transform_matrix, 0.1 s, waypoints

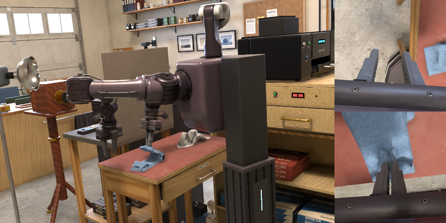R 432 125 897, -6 25 -97, -98 -21 0, 3. L 413 335 912, 14 2 -99, 16 -99 0, 36. Base. Camera -1012 896 1372, 83 -52 -19, -54 -84 -8
right matrix: 0.201 -0.978 -0.057 0.432 -0.946 -0.209 0.248 0.125 -0.254 0.004 -0.967 0.897; gripper: 0.003
left matrix: 0.977 0.160 0.139 0.413 0.158 -0.987 0.024 0.335 0.141 -0.001 -0.990 0.912; gripper: 0.036
base: 0.000 0.000 0.000

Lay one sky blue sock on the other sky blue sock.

right matrix: 0.306 -0.947 -0.094 0.423 -0.904 -0.320 0.284 0.159 -0.299 -0.002 -0.954 0.857; gripper: 0.000
left matrix: 0.975 0.167 0.144 0.413 0.166 -0.986 0.025 0.336 0.146 0.000 -0.989 0.913
base: 0.000 0.000 0.001
